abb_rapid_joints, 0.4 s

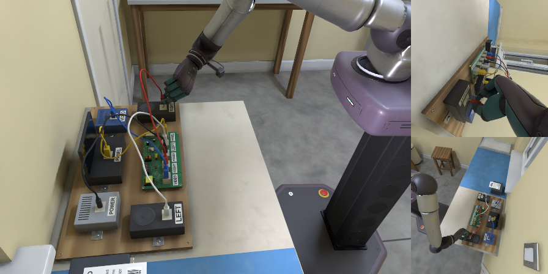R joints 4 71 -37 88 -69 -85 -29, 622 -115 81, 80 7 -60, -8 100 0, 0, tips 16 36 124, 17 57 125, 6 45 63, -10 43 56, -22 42 51. Torso joints 710. Base. Camera 545 690 656, -5 -74 -68, -100 4 3
MoveAbsJ [4.0,71.2,-37.3,88.3,-69.1,-84.8,-29.0], vmax, fine, tool0;
g_MoveTo 0.0;
Set_thumb [16.5,36.3,123.8];
Set_index [16.5,57.3,125.5];
Set_middle [6.3,44.8,62.9];
Set_ring [-9.8,43.1,55.8];
Set_little [-22.0,41.8,50.8];
Set_torso [710.1];
Set_base [0.0,0.0,0.0];

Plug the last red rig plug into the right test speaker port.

MoveAbsJ [4.0,70.8,-37.5,88.5,-69.6,-84.8,-28.5], vmax, fine, tool0;
Set_thumb [20.4,56.4,115.9];
Set_index [19.9,35.7,115.9];
Set_middle [6.2,44.5,63.0];
Set_ring [-9.8,43.3,55.6];
Set_little [-21.7,41.8,50.8];
Set_base [-0.1,0.1,0.0];
